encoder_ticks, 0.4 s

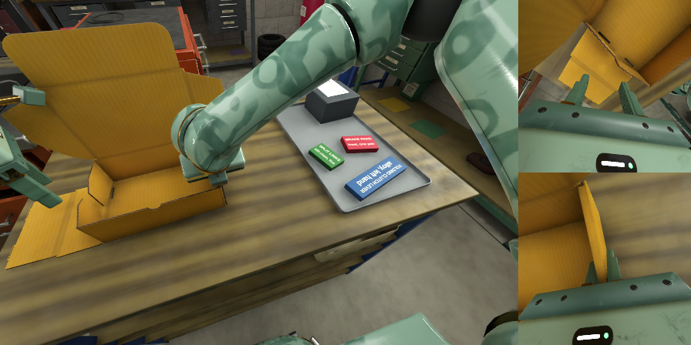R joints 133 8 -121 111 96 -70 123, 531 -5 22, 46 3 -89, 7 -100 0, 9. L joints 116 58 -87 109 141 -121 36, 509 282 101, 0 -2 -100, -85 -53 1, 55. Torso joints 173. Base. Head -16 50. Camera 219 -22 379, 62 -18 -77, -27 -96 0
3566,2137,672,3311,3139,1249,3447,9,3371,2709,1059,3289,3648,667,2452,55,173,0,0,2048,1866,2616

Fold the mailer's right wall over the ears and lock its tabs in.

3561,2126,660,3317,3101,1248,3492,6,3371,2803,1012,3277,3600,734,2684,55,172,0,0,2048,1868,2617
